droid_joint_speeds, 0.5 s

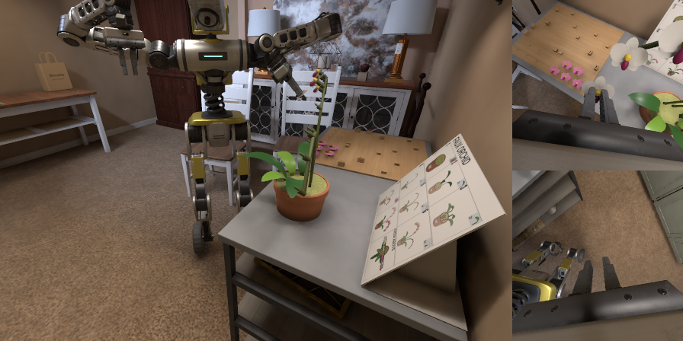R joints 149 74 -114 130 -64 100 26, 302 -279 1165, 15 0 -99, 49 -87 7, 19. L joints 124 53 -117 137 -90 115 145, 317 312 1087, 11 65 -76, 94 -32 -14, 10. Torso joints 450. Base. Camera 1225 -9 1244, -87 15 -46, 17 99 0

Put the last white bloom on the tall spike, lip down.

[0.00, 0.00, 0.00, 0.01, 0.00, 0.00, 0.00, 0.82, 0.00, 0.00, 0.00, 0.00, 0.00, 0.00, 0.00, 1.00, 0.000, 0.075, -0.010, -0.505]
